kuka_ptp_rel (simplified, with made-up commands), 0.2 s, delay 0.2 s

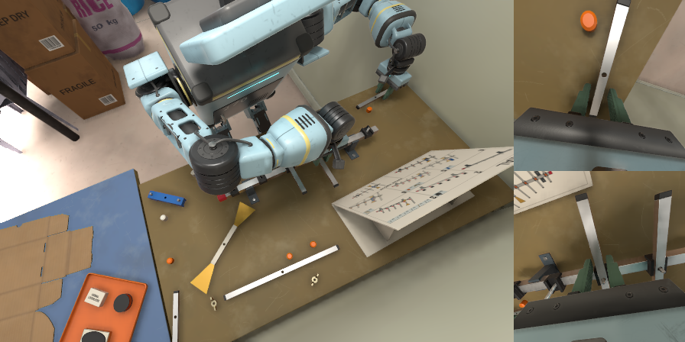R joints 134 -4 -102 93 -77 77 -80, 407 99 93, 0 0 -100, -11 -99 0, 25. L joints 139 116 -116 128 -102 88 -77, 264 520 14, 0 0 -100, -100 1 0, 32. Torso joints 362. Base. Camera 634 -199 779, -40 13 -91, 49 87 -9

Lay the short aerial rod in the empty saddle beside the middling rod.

L: PTP_REL {A1 -0.02, A2 -0.02, A3 0.14, A4 0.02, A5 0.08, A6 0.11, A7 0.01}
L: GRIP(0.0)
